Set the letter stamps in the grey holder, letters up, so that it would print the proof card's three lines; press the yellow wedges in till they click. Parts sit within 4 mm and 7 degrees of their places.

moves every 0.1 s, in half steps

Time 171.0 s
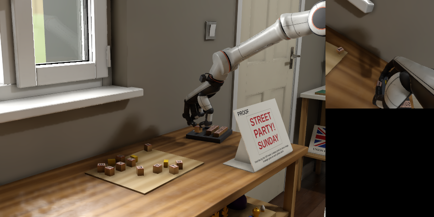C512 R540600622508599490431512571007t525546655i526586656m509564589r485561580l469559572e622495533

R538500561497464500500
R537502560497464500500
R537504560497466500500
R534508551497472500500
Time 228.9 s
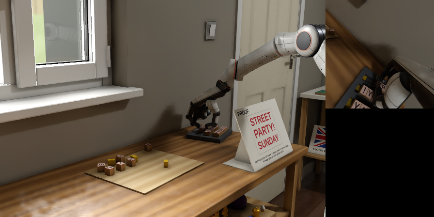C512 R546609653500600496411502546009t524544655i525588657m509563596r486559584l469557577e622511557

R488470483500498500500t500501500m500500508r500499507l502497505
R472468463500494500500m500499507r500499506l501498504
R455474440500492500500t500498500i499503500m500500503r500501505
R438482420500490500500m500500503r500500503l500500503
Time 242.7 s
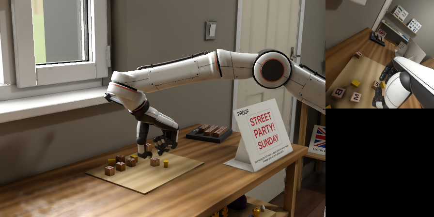C512 R496608552500600500577500564012t524543655i524591657m509562605r486557594l469556584e575528510

R503516511497498503500
R503518508
R503510503
R503504500
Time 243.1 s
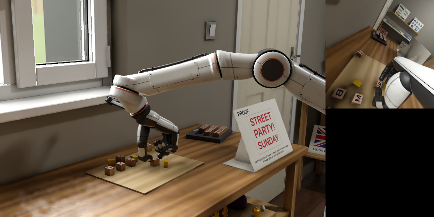C512 R496611553499600499577501564012t524543655i524591657m509562605r486557594l469556584e575528511

R503500500
hold
Rt500503500i500496500
Rt500505500i501494500
hold
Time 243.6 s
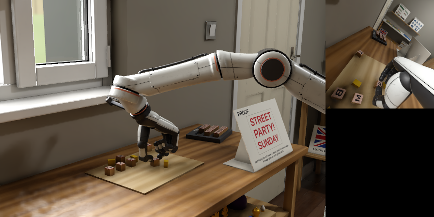C512 R496611553499600499577501564008t524546655i525588657m509562605r486557594l469556584e575528511

Rt500503500i501494499
Rt500500499i500497498
Rt501504497i501493496m500500497r500500497l501500498
Rt502509495i502490495m500500495r500500496l501501496
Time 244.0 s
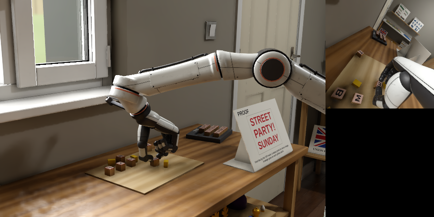C512 R496611553499600499577501564007t524546655i525585656m509562603r486557592l470556583e575528511

Rt502512495i502489495r500500496
Rt501513495i502488495m500500495r500500496l501501496
R503488500m500500496r500500496l501501497
R503478500m500500496r500500496l500501497
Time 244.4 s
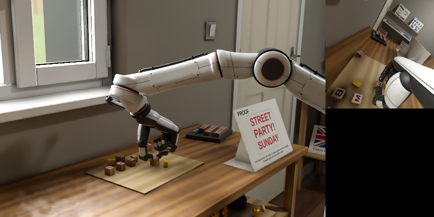C512 R497610553499600499577501564006t524546655i526585657m509562597r486557587l470557578e576528511

R501464501t501513494m500500496r500501496l500501497
R501456501m500500496r500501496l500501497
R503468500m500500496r500501496l500501497
Rm500501496r499501496l500501497
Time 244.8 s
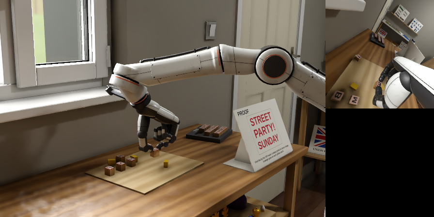C512 R497603553499600499577502564006t524546655i525585657m509562592r486558582l469559574e577526511

hold
Rm500502498r499502498
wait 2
R503498503
hold
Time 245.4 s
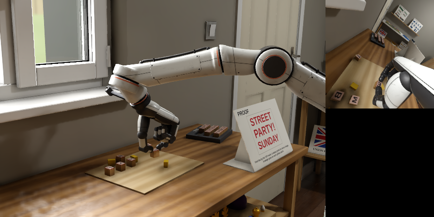C512 R497603553499600499577501564007t524546655i525585657m509564589r486560580l469559573e576526511

hold
hold
R507490513500494500500
R516484526500486500500
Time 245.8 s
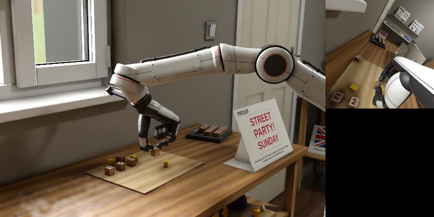C512 R497602555499600500574501567007t524546655i525585657m509564589r486560580l469559573e577525511

R528482549499476501500
R537486568497464503500
R546490588497454503500
R551494598497444503500
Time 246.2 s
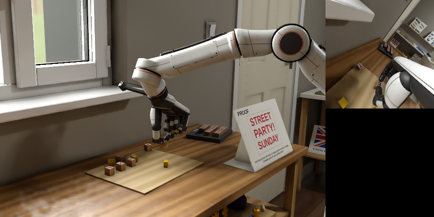C512 R505600571499600497551503586007t524546655i525585657m509564589r486560580l469559573e588511515

R552496599496440504500
R552496599497440503500
R549494596499440504500
R548496595499440504500
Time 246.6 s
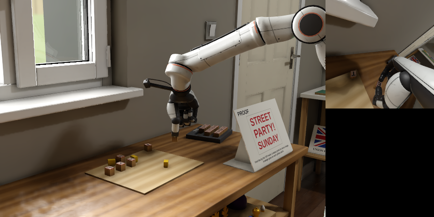C512 R515600590499600493513507599007t524546655i525585657m509564589r486560580l469559573e605499520

R548496592497440503500
R546498591497440503500
R542496581497448503500
R536496573499456501500
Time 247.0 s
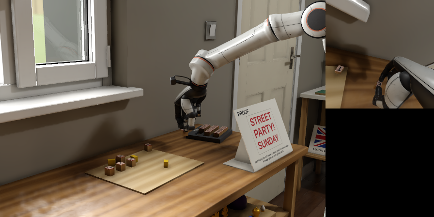C512 R525600611503599490465511593007t524546655i525585657m509564589r486560580l469559573e614496527

R533496567499460501500
R533498567499460501500
R533496567499462501500
R533496567499462501500
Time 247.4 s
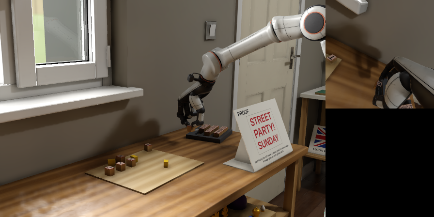C512 R532600625507599490439512578007t524546655i525585657m509564589r486560580l469559573e617498535

R534498568499460501500
R534500571499460501500
R536502573497462500500
R533506567497466500500
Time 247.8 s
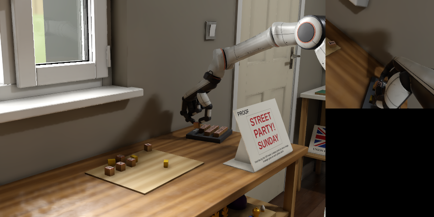C512 R539600639510599491421514559007t524546655i525585657m509564589r486560580l469559573e618505547

R530510559499470501500
R519512535499482501500
R509510517500492500500
R503504506
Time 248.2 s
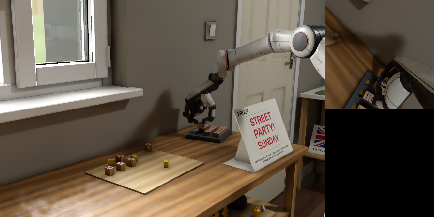C512 R543603648512599492412514545007t524546655i525585657m509564589r486560580l469559573e618512556

hold
hold
R500498497
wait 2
R500498494
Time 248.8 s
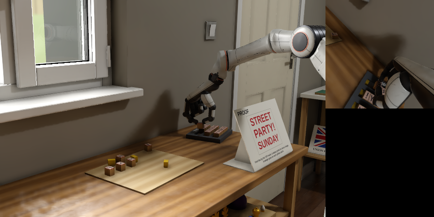C512 R543603648512599492412514546007t524546655i525585657m509564589r485560580l469559573e618512556

hold
hold
hold
R501508499499500501500
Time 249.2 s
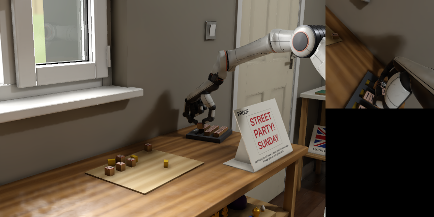C512 R543603647512599492412514546007t524546655i525585657m509564589r486560580l469559573e618512555

R503518497
R504518498497498500500
R501512499
R497506500
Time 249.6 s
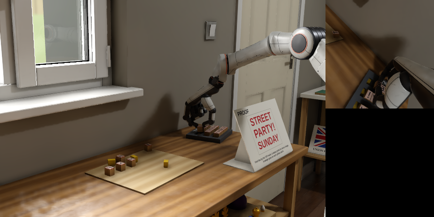C512 R543607647511599490412515545007t524546655i525585657m509564589r485560580l469559573e618513557

R494504500501500501500
R499502501504500507500
R506504500506500514500
R508502500507502515500
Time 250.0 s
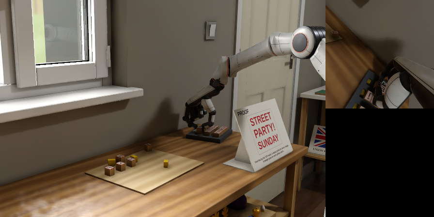C512 R543608648506600493411509545007t524546655i525584657m509564589r485560580l469559573e619512556

R508502500507502513500
R507500498
hold
hold
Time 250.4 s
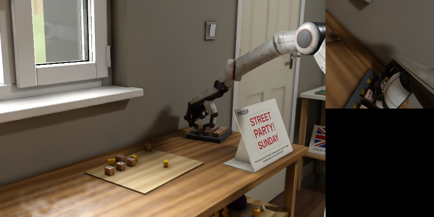C512 R543609648501600496411503546007t524546655i525585657m509564589r485560580l469559573e621510555

hold
hold
R504498498
hold
hold
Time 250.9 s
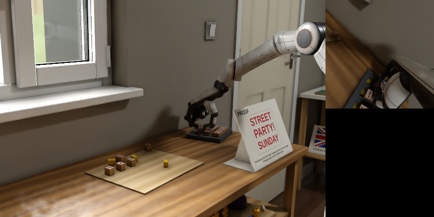C512 R544609648501600496411503546007t524546655i525585657m509564589r485560580l469559573e621510555

hold
Rt501507497i501494497
Rt500499500i500499500
Ri500501500
Rt500498500i500502500
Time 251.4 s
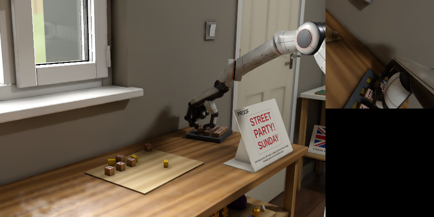C512 R544609648501600496411503546008t524545655i525585657m509564589r485560580l469559573e621510555

Rt500497500i500503500
Rt500499500i500503500m500499505r500499502l500499502
Rt500501500m500499508r500499505l501496504
Rm500500508r500499505l501497507
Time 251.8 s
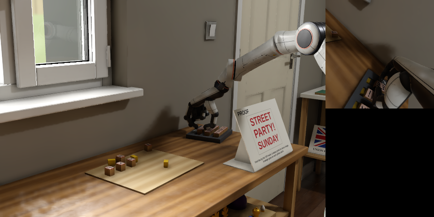C512 R544609648501600496411503546011t524544655i525588657m509563594r486559582l469558575e621510555

R500492497501500501500i500500499m500500508r500499509l501499504
R498480496m500499507l500500503
R488472486500504500500m500500503r500499507l500500502
R471472467500508500500m500500503r500500503l500500502
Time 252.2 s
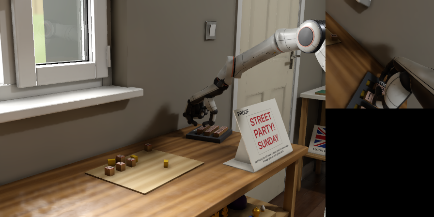C512 R543606647500600496412502547009t525545655i525588656m509562603r486557591l469556580e622508553

R450478445501510501500t500498500i499502500m500500502r500500502l501500502
R436484428503514500500l501500502
R427492420503516500500m500499501l501500502
R424496417503518500500l500500502
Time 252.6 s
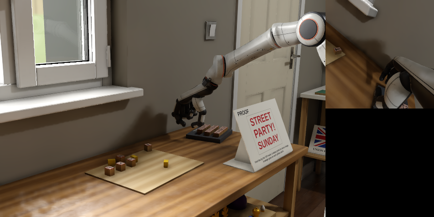C512 R527603631499600497418501557012t524543655i525590657m509562605r486557594l470556583e618502544

R423498416503518500500
R423500416503518500500l501499501
R426500418503518500500
R426500418503518500500
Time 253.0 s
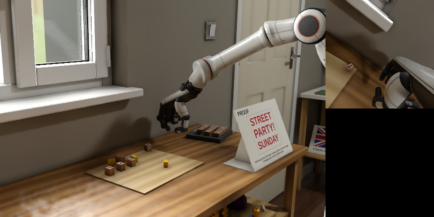C512 R511604614500600499427501568012t524543655i525590657m509562605r486557594l470555584e612500534

R423500419503518500500
R420500419503518500500
R430502428501516499500
R445506442500512500500
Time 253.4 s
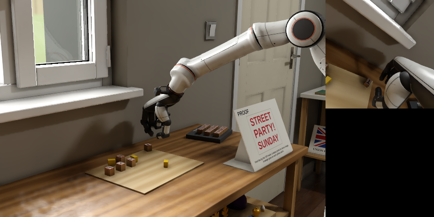C512 R496604599500600500436500577012t525543655i525590657m509562605r486557594l470555584e604502527

R462510461501508501500
R481514479
R493512493500502500500
hold
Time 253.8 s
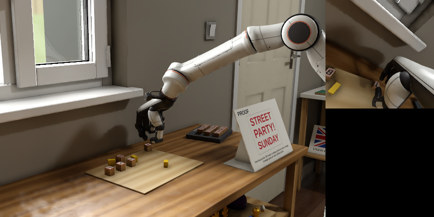C512 R490607593500600500439500579012t525543655i525590657m509562605r486557594l470555584e600505525

R501500499
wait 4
R501498501
hold
R501498501
hold
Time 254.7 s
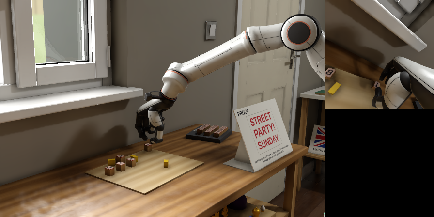C512 R490607593500600500439500579012t525543655i525590657m509562605r486557594l470555584e600505526

hold
R500506500499500501500
R496516499497500503500
R499518499
R501512499
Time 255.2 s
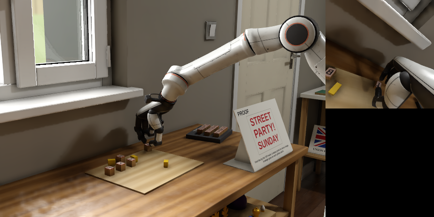C512 R489610593499600499439500579012t525543655i525590657m509562605r486557594l470555584e599506526

hold
hold
R500498500
Rt500503500i500497500
Rt500505500i501495500
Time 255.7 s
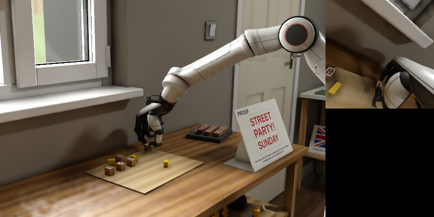C512 R489611593499600499439500579011t525543655i525590657m509562605r486557594l470555584e598506526

hold
Rt500503500i501495500
Rt500498499i500499499
Rt500503498i500496498m500500499r500500498l500501499
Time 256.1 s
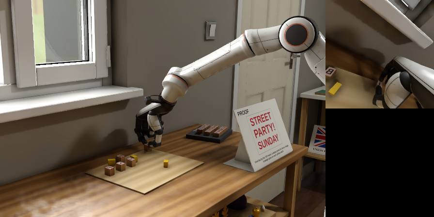C512 R489611593499600499439500579006t524546655i526586657m509561605r486557594l470555584e598506526

Rt501508496i501492496m500500495r500500496l501500496
Rt501511495i502489495r500500496l501501496
Rm500500495r500500496l501501496
R503490500t501513495i502488495m500500496r500500496l501501496
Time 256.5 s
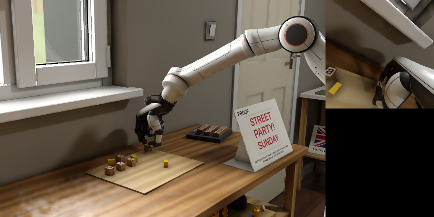C512 R489611593499600499439500579006t525546655i526585656m509562600r486557589l470556580e598506526

R503482500m500500496r500501496
Rm500500496r500501496l500501497
Rm500500496r500501496l500501497
Ri502488494m500500496r500501496l500501497
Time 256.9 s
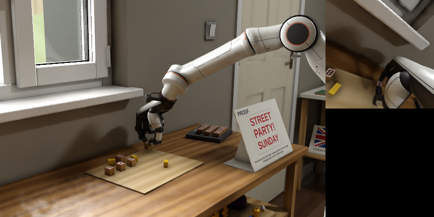C512 R489609593499600499439500579006t524546655i525585657m509562594r486558584l470558576e599505526

Rm500501496r499501496l500501497
R501496499
R506496497500506500500m500502498r499502498l500501499
R508494494500512500500
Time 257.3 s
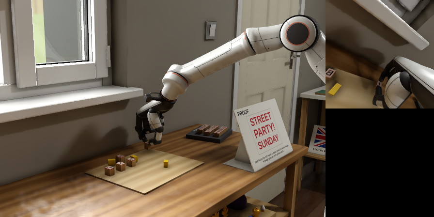C512 R490609593499600499441500580007t524546655i525585657m509563590r486559580l469559573e599505526

R514494488500522500500
R519496485500532500500
R525498482501540499500
R528498479501548499500
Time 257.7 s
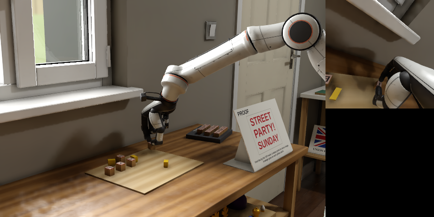C512 R493608590498600499460500592007t524546655i525585657m509564590r485560580l469559573e599504522

R526496478501552499500
R525498480503552497500
R525500480501552496500
R528502479498552496500
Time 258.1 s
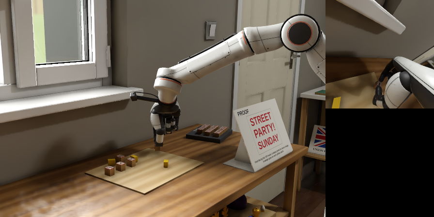C512 R499608586498600500499500600007t524546655i525585657m509564590r485560580l469559573e596505519

R528502479500550497500
R528504479500548497500
R522506482498538496500
R515510487498526496500
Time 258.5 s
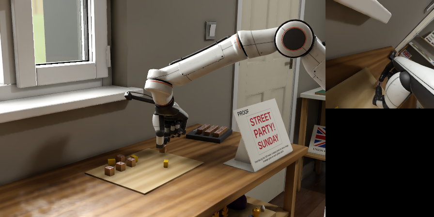C512 R504608581498600500533500594007t524546655i525585657m509564590r485560580l469559573e591509518

R511512494500514497500
R507510498
R503504500
hold
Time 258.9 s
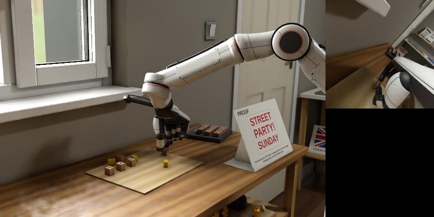C512 R505611580500600501539500592007t524546655i525585657m509564590r485560580l469559573e590511518

hold
Rt501509496i502491496r500501499
Rt500503499i500497499
Rt500499500i500501500r500499500
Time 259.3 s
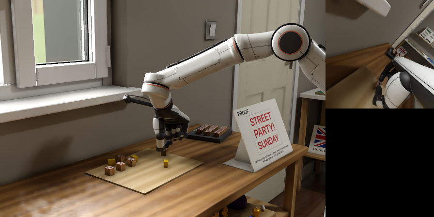C512 R505611580500600500539500592007t524546655i525585657m509564590r486560580l469559573e590511518

Rt500498500i500502500r500499500
Rt500497500i500503500
Rt500498500i499504500m500499505r500499502l501498503
Rm500498510r500499505l501497504
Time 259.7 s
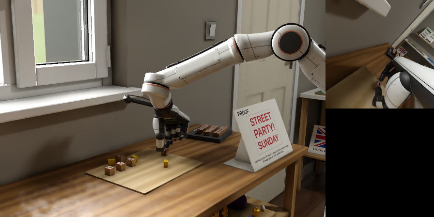C512 R505611580500600500539500592011t524544655i525589657m509563593r486559581l469558574e590511518

Ri500501500m500498511r500499505l501498507
Rt500501500m500500508r500499509l500499505
R503492500500496500500m500499504
R503488500500490500500m500500503r500499506l500500502
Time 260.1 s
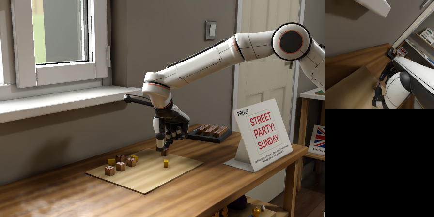C512 R505610580500600500536500593010t524544655i525589657m509561603r486557591l469556580e590510518

R503488500500478500500m500500503r500500503l501500502
R503494500500466500500t500498499i499501499r500500502l501500502
R501492501500452500500l501500502
R501492501499442501500i500501500l500500502
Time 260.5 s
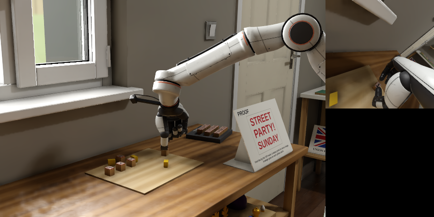C512 R505609581501600500507500600012t524543654i525590656m509562605r486557593l470556583e596504517

R501492501499440501500
R501494501499438501500l500499502
R503494500500440503500
R503492500500440503500
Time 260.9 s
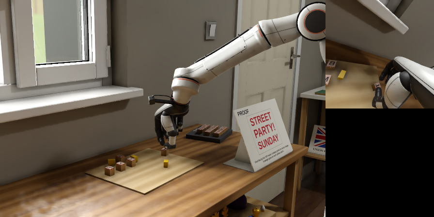C512 R505608581501600500461500592013t524542654i525591657m509562605r486557594l469555585e606497517

R501492501499442501500l501500500
R501494501499444501500
R501494501497452503500
R501494501499460504500
